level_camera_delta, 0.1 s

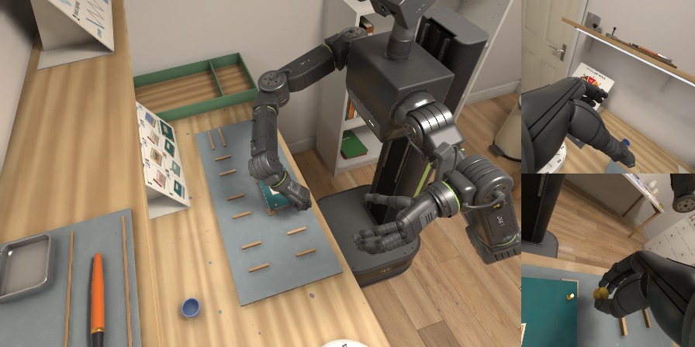R 52 893 617, -1 100 0, 96 1 -29, 14, tips 12 25 105, 20 51 105, 6 50 105, -8 33 51, -17 33 46. L 146 536 339, -85 41 32, 39 8 92, 81, tips 13 10 103, 18 -89 104, 3 -90 105, -11 -90 102, -24 -88 86. Base. Camera 946, -6 76 64, 100 7 0

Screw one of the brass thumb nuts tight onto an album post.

R500491501500500500487t501511497i499494498m500497498r500500499l500501498 L500500500500500500500t500500500r500500500 B500500500
